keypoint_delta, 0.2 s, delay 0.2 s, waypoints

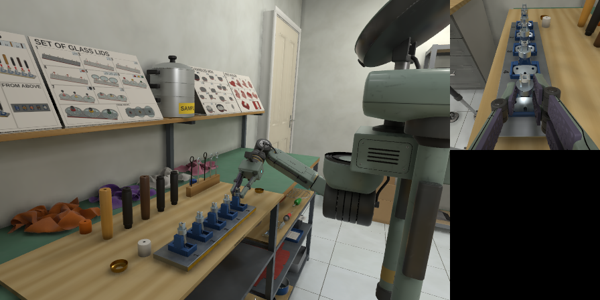R 60 341 938, -42 51 -75, -87 1 49, 22. Base. Camera 427, 1 19 98, 100 -3 0

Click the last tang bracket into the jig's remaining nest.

R501498501532499482467500518 B500500500
